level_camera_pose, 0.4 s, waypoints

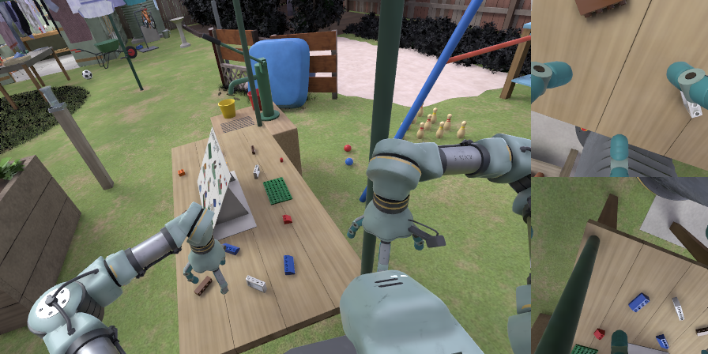R 171 534 380, 0 100 0, -99 0 -16, 142, tips 0 -82 147, 71 41 147, -71 41 147. L -260 675 460, -11 99 6, 37 -1 93, 86, tips 0 51 147, 44 -25 147, -44 -26 147. Base. Camera 802, -10 60 79, 99 16 0
R543634345500600500401500484142t500500500i500500500m500500500 L435669365489599506537499593086t500500500i500500500m500500500 B500500500

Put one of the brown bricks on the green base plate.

L431672368479597511593516533087
